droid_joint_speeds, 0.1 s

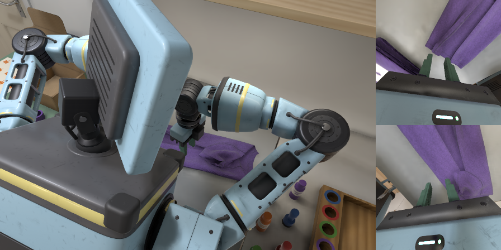R joints 145 37 -95 130 112 -86 15, 350 -120 104, 0 0 -100, 97 -24 0, 34. L joints 141 29 -99 112 -72 84 19, 434 85 90, 0 -1 -100, -88 -47 1, 30. Torso joints 368. Base. Camera -100 -296 743, 62 25 -74, 39 -92 2

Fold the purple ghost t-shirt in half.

[0.06, -0.45, -0.08, -0.14, 0.02, 0.22, 0.83, 0.68, 0.05, -0.05, -0.12, -0.09, 0.02, -0.09, 0.48, 0.71, 0.000, 0.000, 0.000, 0.00]
